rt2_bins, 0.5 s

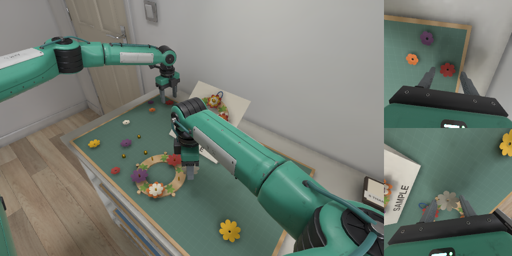R 540 -32 74, 1 0 -100, -68 -73 0, 57. L 777 366 49, -1 1 -100, 100 2 -1, 64. Base. Camera 266 -315 574, 53 54 -65, 72 -70 1

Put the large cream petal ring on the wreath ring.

0 106 140 119 128 128 138 124 128 128 128 128 128 128 107 128 128 128
